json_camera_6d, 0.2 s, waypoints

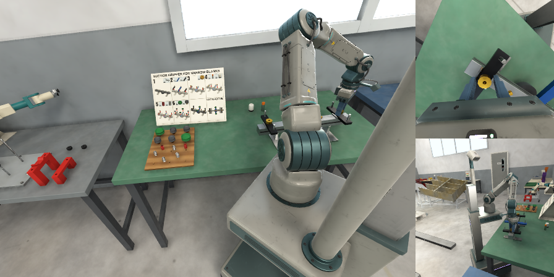R 624 -130 913, 9 77 63, -71 50 -50, 40. Base. Camera 1451, -9 -77 -63
{"arm": {"position": [0.624, -0.130, 0.913], "rotation": [0.700, 0.399, -0.591, -0.708, 0.496, -0.503], "gripper": 0.040}, "base": [0.000, 0.000, 0.000]}

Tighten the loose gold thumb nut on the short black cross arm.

{"arm": {"position": [0.625, -0.130, 0.913], "rotation": [0.945, 0.131, -0.299, -0.313, 0.622, -0.718], "gripper": 0.040}, "base": [0.000, 0.000, 0.000]}
